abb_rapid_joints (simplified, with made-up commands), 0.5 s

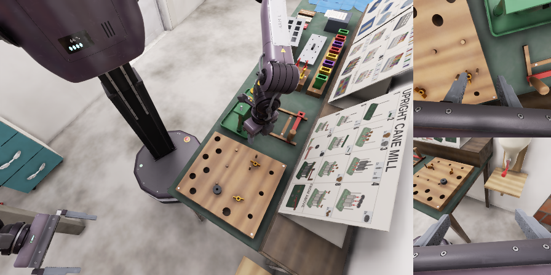R joints 49 87 -88 106 -10 23 55, 462 -283 213, 47 67 -57, 82 -57 0, 110. L joints 64 62 -89 96 -69 -14 -56, 431 325 124, 0 1 -100, -6 100 1, 49. Torso joints 828. Base. Camera 680 18 766, -47 20 -86, 53 84 -9
T_ROB_R: MoveAbsJ [49.4,86.9,-87.7,106.3,-9.9,23.1,54.8], v10, fine, tool0;
T_ROB_R: g_MoveTo 110.0;
T_ROB_L: MoveAbsJ [64.2,62.1,-89.4,95.7,-68.9,-14.2,-55.8], v10, fine, tool0;
T_ROB_L: g_MoveTo 49.2;
Set_torso [828.2];
Set_base [0.0,0.0,0.0];

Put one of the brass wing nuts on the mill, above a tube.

T_ROB_R: MoveAbsJ [49.4,87.0,-87.7,106.4,-9.9,23.1,54.7], v10, fine, tool0;
T_ROB_L: MoveAbsJ [60.2,47.9,-87.7,76.8,-65.5,-14.7,-41.8], v200, fine, tool0;
Set_base [0.1,-0.1,0.0];
